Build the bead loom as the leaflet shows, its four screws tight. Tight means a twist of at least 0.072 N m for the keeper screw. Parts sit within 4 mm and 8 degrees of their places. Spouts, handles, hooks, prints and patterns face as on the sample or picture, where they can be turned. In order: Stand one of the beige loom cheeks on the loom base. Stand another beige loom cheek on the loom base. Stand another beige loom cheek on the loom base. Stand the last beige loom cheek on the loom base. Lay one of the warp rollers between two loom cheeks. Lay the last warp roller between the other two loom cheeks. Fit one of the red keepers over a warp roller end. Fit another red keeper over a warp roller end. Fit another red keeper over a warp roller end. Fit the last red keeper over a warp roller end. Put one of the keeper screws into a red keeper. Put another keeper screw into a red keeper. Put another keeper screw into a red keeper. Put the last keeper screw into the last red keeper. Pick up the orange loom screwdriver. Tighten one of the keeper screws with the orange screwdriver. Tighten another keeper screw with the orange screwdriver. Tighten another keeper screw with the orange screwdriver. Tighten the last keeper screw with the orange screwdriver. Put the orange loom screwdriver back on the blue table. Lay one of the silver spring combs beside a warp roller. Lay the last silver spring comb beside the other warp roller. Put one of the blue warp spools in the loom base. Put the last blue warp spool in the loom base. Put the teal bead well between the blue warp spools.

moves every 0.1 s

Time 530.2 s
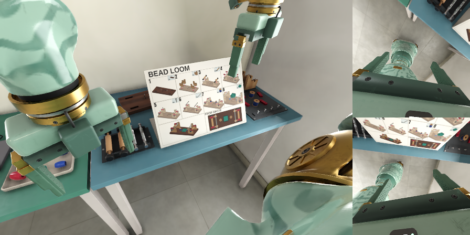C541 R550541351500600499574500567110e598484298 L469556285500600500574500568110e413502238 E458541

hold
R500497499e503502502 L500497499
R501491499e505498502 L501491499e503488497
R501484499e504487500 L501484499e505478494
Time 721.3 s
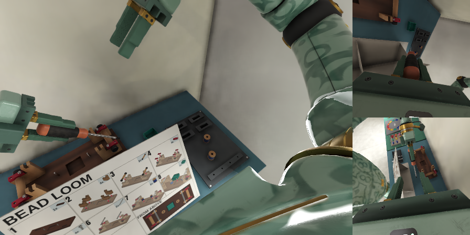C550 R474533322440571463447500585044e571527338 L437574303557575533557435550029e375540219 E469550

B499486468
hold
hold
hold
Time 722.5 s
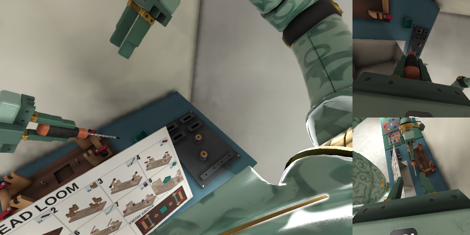C550 R474533322440571463447500585044e572527338 L437574303557575533557434550029e376540219 E469550

R500499498
hold
R500499498
L499499501500499500500
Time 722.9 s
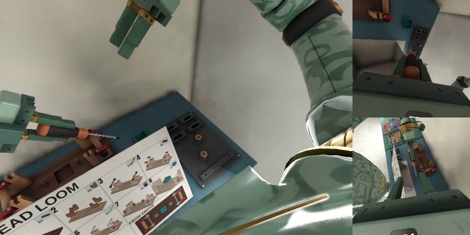C550 R474533322440571463447500585044e572527338 L437574303557575534557434550029e376540219 E469550

L494497508499494502500
L488496517496487505500
L480500528491475510500
L473506534487463514500
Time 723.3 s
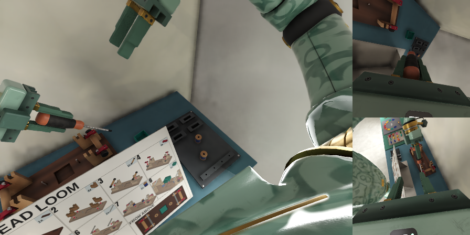C550 R474533322440571463447500585044e572527338 L431574312540583539547445569029e377536224 E469550

L471511534483455515500
L471513531480452513500
L472514529478451510500
L474515528477452506500
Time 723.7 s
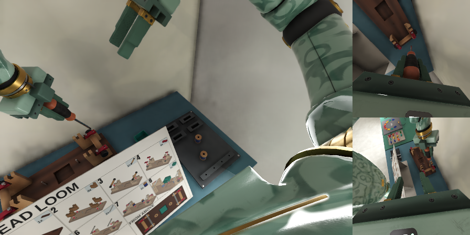C550 R474533322440571463447500585044e572527338 L419580324503597525495476597029e386523242 E469550

L477517526479457502500
L481518524483465500500
L487517517490478499500
L493514510
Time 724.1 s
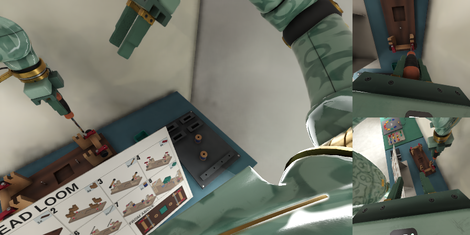C550 R474533322440571463447500585044e572527338 L412587333498600504454496589029e402523259 E469550

L497508504500498500500
hold
L500500500
hold
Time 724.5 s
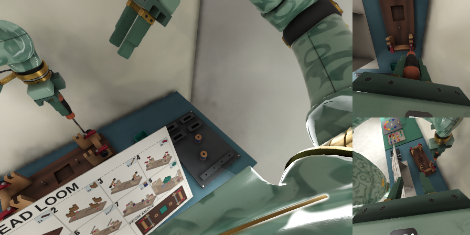C550 R474533322440571463447500585044e572527338 L412588334498600504454495589029e403525260 E469550

L500500499
L500503498
L500505498499500500500
L500506499
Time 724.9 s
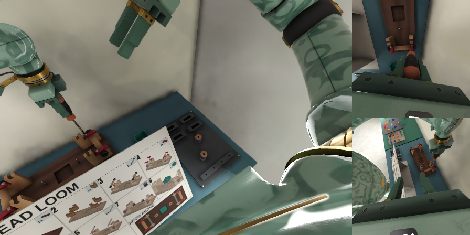C550 R474533322440571463447500585044e572527338 L412590334498600503454496589029e403526260 E469550

L501505500500501500500
L500503500500507501500
L499501500500514501500
L499501500499517500500
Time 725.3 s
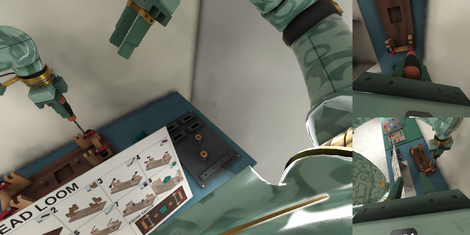C550 R474533322440571463447500585044e572527338 L411591334498600504466496594029e403527261 E469550

L500501500499518500500
L502500499500518501500
L503500498500518501500
L501500497499518500500
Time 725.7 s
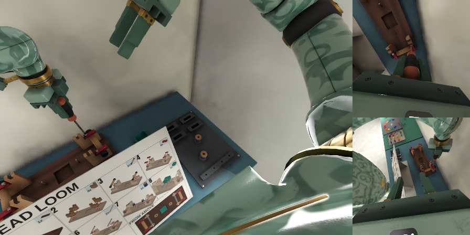C550 R474533322440571463447500585044e572527338 L412591334497600504491496600029e403529260 E469550

L499500497499518500500
L498500498499517500500
L497500499499517501500
L498500500499518501500
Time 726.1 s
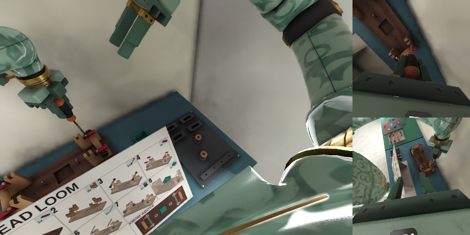C550 R474533322440571463447500585044e572527338 L411591333498600504516496599029e402530260 E469550

L499500501499518501500
L500502501499517501500
L501503499499516501500
L501504499500510501500
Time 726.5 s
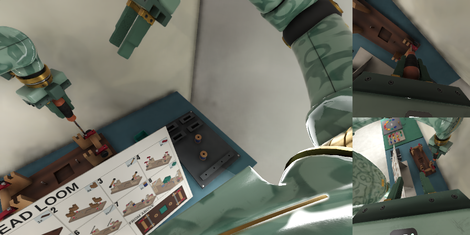C550 R474533322440571463447500585044e572527338 L411591334498600503537497593029e402532260 E469550

L500504499500504501500
hold
hold
L500504500499521501500
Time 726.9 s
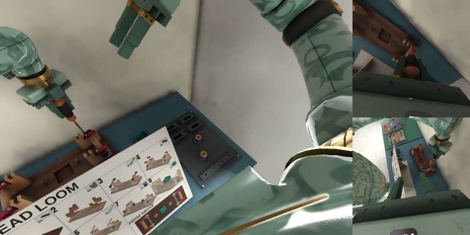C550 R474533322440571463447500585044e572527338 L411591334498600504543498590029e402532260 E469550

L500504500498543501500
L500504500498553501500
L500504500499554501500
L500504500499555502500e500508500
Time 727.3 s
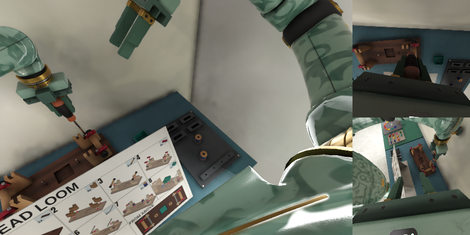C550 R474533322440571463447500585044e572527338 L411591334498600503593501536029e402536260 E469550

L500504500499555502500e500507500
L500504500499555502500
L500504500499555502500
L500504500499554501500
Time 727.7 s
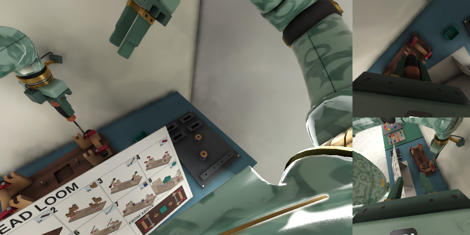C550 R474533322440571463447500585044e572527338 L411591334498600503595503468029e402538260 E469550

L500504501499554501500
L500504501499555502500
L501504501499555502500
L501504500499555502500
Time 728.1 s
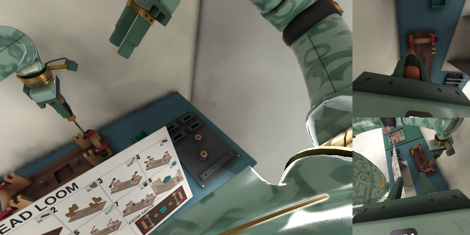C550 R474533322440571463447500585044e572527338 L411591334498600503536503407029e403542261 E469550

L501504500499554501500
L500504500499554501500
L501504500499551501500
L501504500499533501500
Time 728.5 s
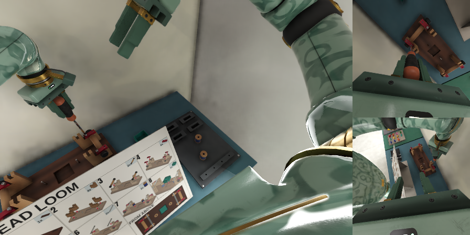C550 R474533322440571463447500585044e572527338 L411591334497600503464502407029e404545261 E469550

L501503500500513500500
hold
hold
L500500500
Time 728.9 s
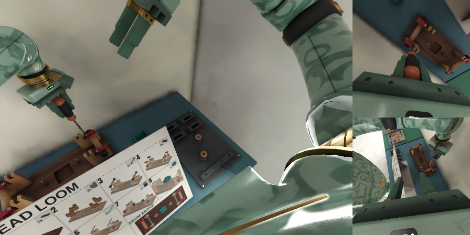C550 R474533322440571463447500585044e572527338 L412591334498600503459502409029e404545261 E469550

L501497500500496499500
L501496500501478499500
L501496500501458499500
L500498500501448499500e499490500
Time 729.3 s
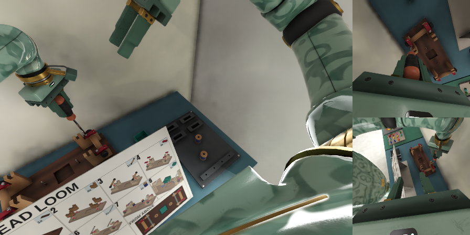C550 R474533322440571463447500585044e572527338 L412590334498600503498503400029e404544261 E469550

L500498500501446498500
L500499499501446498500
L499499499501446498500
L500499499501446499500
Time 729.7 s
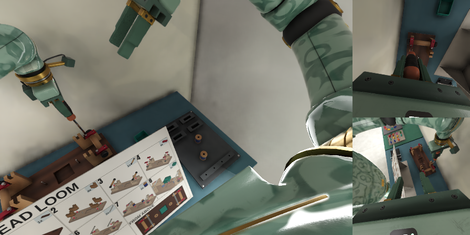C550 R474533322440571463447500585044e572527338 L411591334498600503569503427029e403540260 E469550

L500499499501445499500
L500499499501445498500
L500500499501446498500
L500499499501446499500e499488499
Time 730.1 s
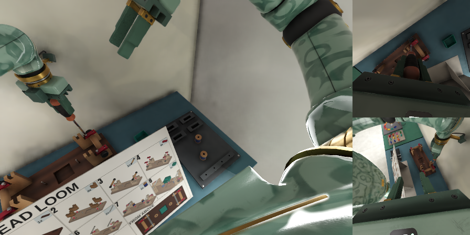C550 R474533322440571463447500585044e572527338 L411591334498600503600502497029e403537260 E469550

L501499499501445499500
L501498499502445498500
L501499499502446498500
L500499499501446498500
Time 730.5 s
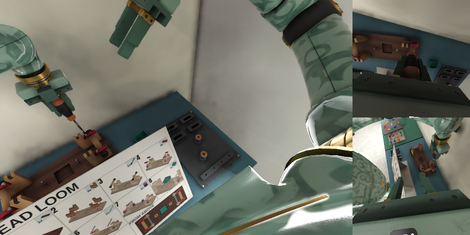C550 R474533322440571463447500585044e572527338 L412590334498600504573499569029e402533260 E469550

L500500499501449499500
L501503500501467499500
L501506499500491500500
L500505499499520500500
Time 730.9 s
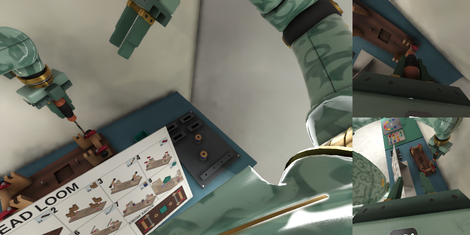C550 R474533322440571463447500585044e572527338 L412591334498600504545498589029e402532260 E469550

L500503499499542501500
L500503499499553501500
L500503499499555502500
L500503500499556502500
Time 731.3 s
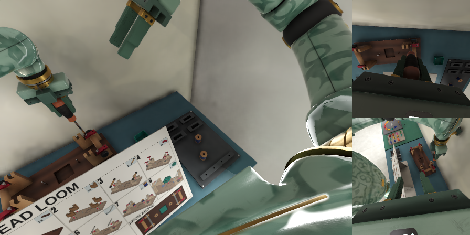C550 R474533322440571463447500585044e572527338 L412591334498600504593501537029e402535260 E469550

L500503500498556501500e502508501
L500503500498556501500
L500503499499556501500
L500503499499556501500
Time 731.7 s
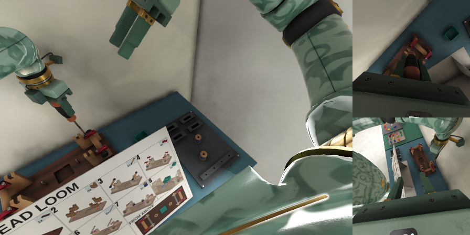C550 R474533322440571463447500585044e572527338 L411592334498600504591503460029e402538260 E469550

L500503499499556501500
L500503500499555502500
L501503500499555502500
L500503500498556501500
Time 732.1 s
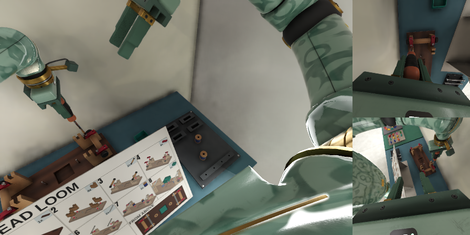C550 R474533322440571463447500585044e572527338 L411592334498600504546504411029e403542260 E469550

L500503500498556501500
L500503499499556501500
L500503499499552501500
L500503499499534500500
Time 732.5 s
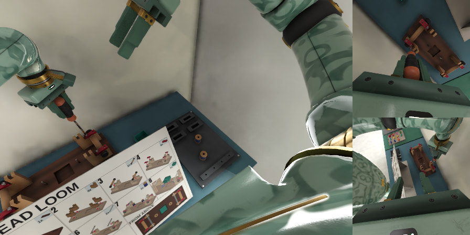C550 R474533322440571463447500585044e572527338 L411592334498600503471503404029e404545260 E469550

L500503499499514500500
hold
hold
L500499499
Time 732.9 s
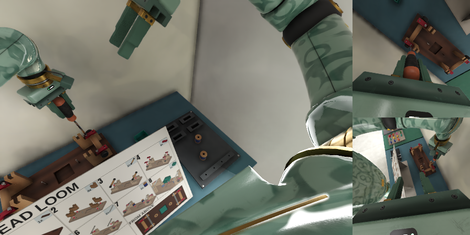C550 R474533322440571463447500585044e572527338 L411592334498600503460502409029e404545260 E469550

L500496499500497499500
L499496499501479499500e496492499
L500497499501459499500
L500498499501448499500
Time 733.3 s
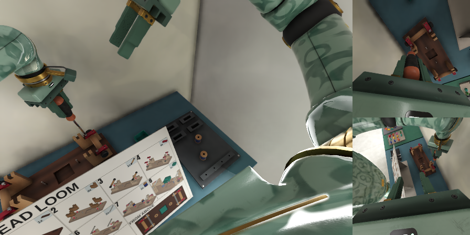C550 R474533322440571463447500585044e572527338 L412591334498600503497503400029e403543260 E469550

L501499500501446498500
L500499500501445498500
L500499499501445498500
L500499499501446499500
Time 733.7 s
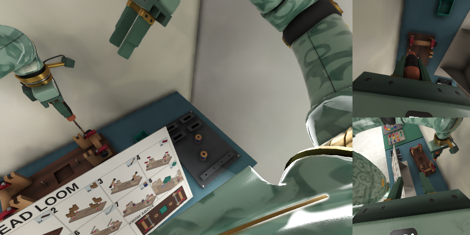C550 R474533322440571463447500585044e572527338 L411591334498600503569504428029e402540260 E469550

L500498499501446499500
L501499500501446498500
L501499500501445498500
L501499499502445498500
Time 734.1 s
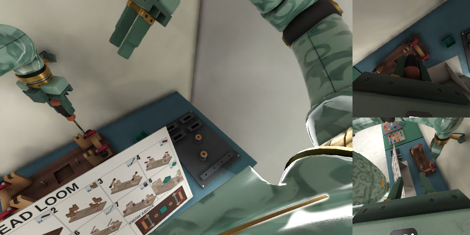C550 R474533322440571463447500585044e572527338 L412591334498600503600502498029e402537260 E469550

L500499499502446498500
L500499499501446498500e500488500
L500499499501445498500
L500499500501445499500
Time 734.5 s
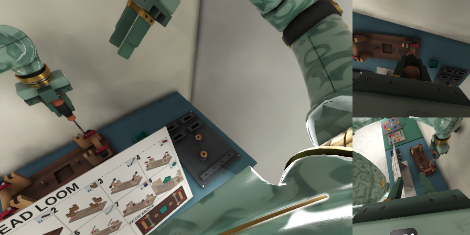C550 R474533322440571463447500585044e572527338 L412591334498600504572499569029e402532260 E469550

L500500500501449498500
L500503500501468499500
L500506499500491500500
L501505499500520501500
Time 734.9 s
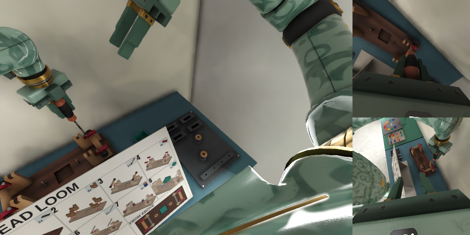C550 R474533322440571463447500585044e572527338 L412592334498600504545498589029e402531260 E469550

L500503499499542501500
L500503499499553501500
L500503500499555501500
L500503500499556502500
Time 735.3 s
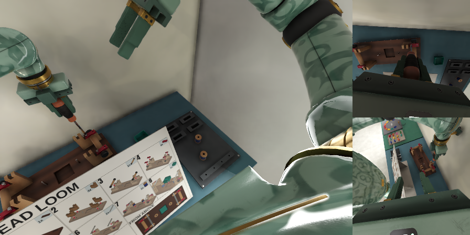C550 R474533322440571463447500585044e572527338 L412592334498600504593501537029e402535260 E469550

L500503500499556502500
L500503499499556502500
L500503500499556501500e500507500
L500503500498556501500
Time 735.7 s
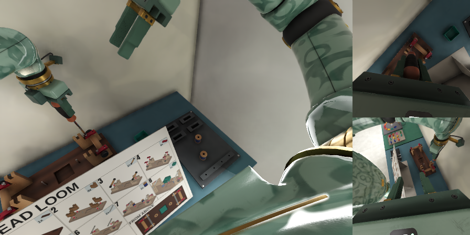C550 R474533322440571463447500585044e572527338 L411592334498600504591503460029e402538260 E469550

L500503500499555502500
L500503499499555502500
L500503499499556501500
L500503500499556501500
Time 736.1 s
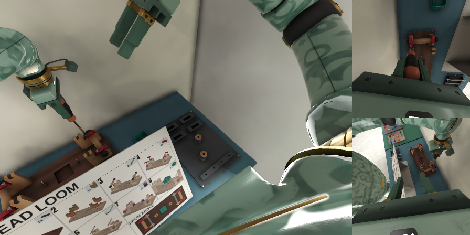C550 R474533322440571463447500585044e572527338 L411592334498600504536504407029e402541260 E469550

L500503500499556502500
L500503500499556502500
L500503500499552502500
L500503500499534501500
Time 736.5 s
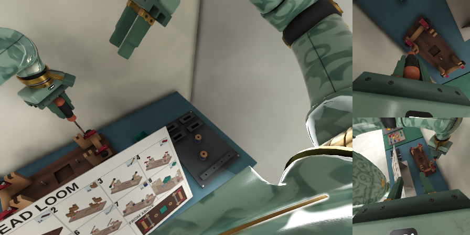C550 R474533322440571463447500585044e572527338 L411592334498600504470503405029e403544260 E469550

hold
hold
L500503499500501500500
hold
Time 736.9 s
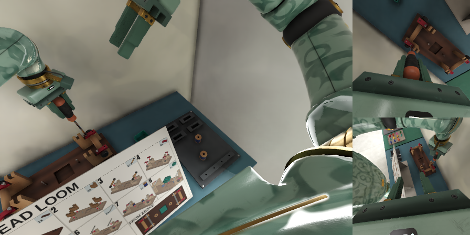C550 R474533322440571463447500585044e572527338 L411592334498600504459502409029e403545260 E469550

L500502499
L499499499
L499496499500497499500
L499495499500479499500
L500496499500459499500
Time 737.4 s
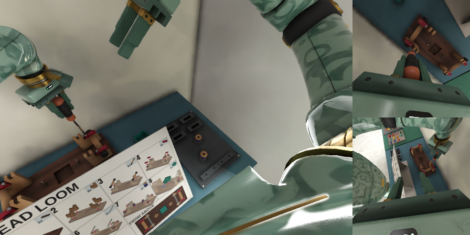C550 R474533322440571463447500585044e572527338 L411591333498600503470503405029e403544260 E469550

L501498500501448499500
L501499500501446498500
L500499499501445498500e497489499
L500499499501445498500
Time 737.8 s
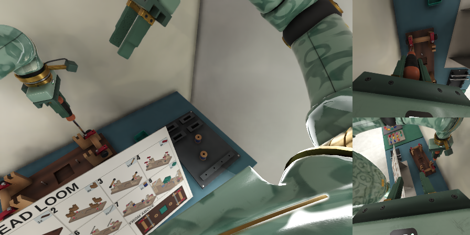C550 R474533322440571463447500585044e572527338 L411590334498600503545504411029e402540260 E469550

L500499499501446499500
L501499500501446499500
L501499500501445498500
L501499499501445498500
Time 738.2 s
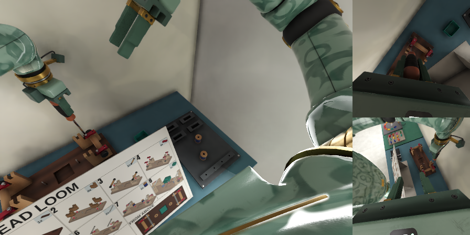C550 R474533322440571463447500585044e572527338 L412590334498600503595503469029e402537260 E469550

L500499499501446499500
L500499500502446499500
L500499500502446498500
L500499499501445498500
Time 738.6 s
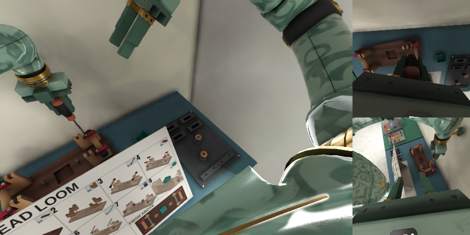C550 R474533322440571463447500585044e572527338 L411590334498600504590500544029e402533260 E469550

L500499499501445498500e501487500
L500500499501449499500
L501503500501468499500
L501506500500491499500
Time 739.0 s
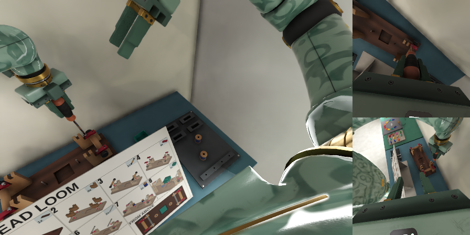C550 R474533322440571463447500585044e572527338 L411591334498600503545498589029e402530260 E469550

L500505499500520501500
L500502499499542501500
L500502499499553501500
L500502499499555501500
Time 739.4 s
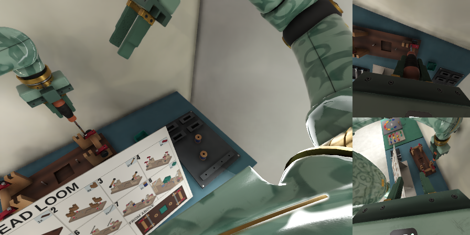C550 R474533322440571463447500585044e572527338 L411592334498600504579499562029e402533260 E469550

L500502499499556502500
L500502500499556502500
L500502500499556501500
L500502500499556501500
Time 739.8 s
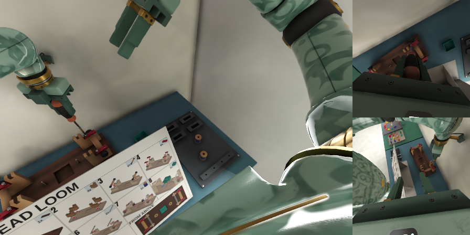C550 R474533322440571463447500585044e572527338 L411592334498600504600502498029e402537260 E469550

L500502500499556501500
L500502500499556502500e501507500
L500502500499556502500
L500502500499555501500
